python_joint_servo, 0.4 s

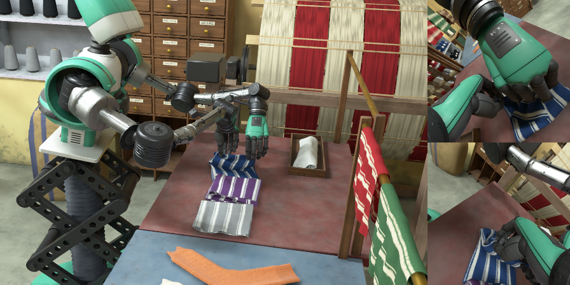R joints 81 39 -78 103 92 -60 -28, 460 1 865, 0 0 -100, 6 100 0, 1, tips 15 42 122, 21 57 125, 5 58 124, -12 54 122, -28 56 110. L joints 65 11 -41 70 72 -88 -54, 559 -8 867, -1 1 -100, 6 100 1, 0, tips 16 -43 122, 20 -57 125, 4 -58 125, -12 -53 122, -28 -55 109. Torso joints 210. Base. Camera 478 -1451 1513, -3 92 -39, 100 4 3
right.servo_j([1.406, 0.674, -1.367, 1.798, 1.606, -1.040, -0.490])
right.gripper.move(0.001)
right.move_thumb(0.015, 0.042, 0.122)
right.move_index(0.021, 0.057, 0.125)
right.move_middle(0.005, 0.058, 0.124)
right.move_ring(-0.012, 0.054, 0.122)
right.move_little(-0.028, 0.056, 0.110)
left.servo_j([1.134, 0.195, -0.722, 1.215, 1.259, -1.537, -0.940])
left.gripper.move(0.000)
left.move_thumb(0.016, -0.043, 0.122)
left.move_index(0.020, -0.057, 0.125)
left.move_middle(0.004, -0.058, 0.125)
left.move_ring(-0.012, -0.053, 0.122)
left.move_little(-0.028, -0.055, 0.109)
torso.move(0.210)
base.move(0.000, 0.000, 0.000)

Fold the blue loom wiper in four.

right.servo_j([1.369, 0.702, -1.373, 1.793, 1.599, -1.017, -0.535])
right.gripper.move(0.000)
right.move_thumb(0.017, 0.050, 0.119)
right.move_index(0.021, 0.052, 0.123)
right.move_middle(0.004, 0.056, 0.124)
left.servo_j([1.120, 0.163, -0.742, 1.175, 1.236, -1.493, -0.952])
left.gripper.move(0.001)
left.move_thumb(0.016, -0.049, 0.120)
left.move_index(0.020, -0.051, 0.123)
left.move_middle(0.005, -0.055, 0.123)
